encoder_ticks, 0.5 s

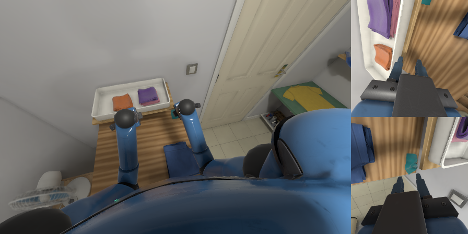R joints -12 5 129 -6 -105 -96, 508 -147 1144, 50 0 -87, 84 25 48, 36. L joints -20 9 133 -12 -108 -72, 506 105 1189, 57 0 -82, -82 -9 -57, 36. Torso joints 836. Base. Camera 98 -18 1749, 53 -14 -84, -26 -97 0
1908,2108,3516,1976,857,959,36,1817,2146,3558,1911,822,1230,36,836,0,0,2048

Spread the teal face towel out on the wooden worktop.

1923,2105,3517,1987,860,952,36,1803,2151,3552,1900,820,1237,36,836,0,-24,2048
